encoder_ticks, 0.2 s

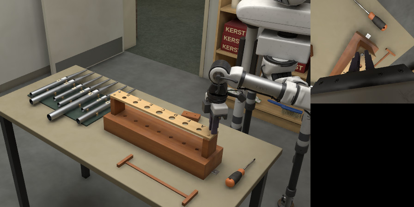R joints -41 103 71 117 69 100 154, 617 -139 171, 0 -1 -100, 81 59 0, 15. Torso joints 522. Base. Camera 1710 153 933, -78 -37 -51, -44 90 1
1581,3223,2852,3378,2835,3188,3801,15,522,0,0,2048

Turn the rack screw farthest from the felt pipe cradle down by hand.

1567,3267,2878,3380,2809,3146,3491,15,522,0,0,2048
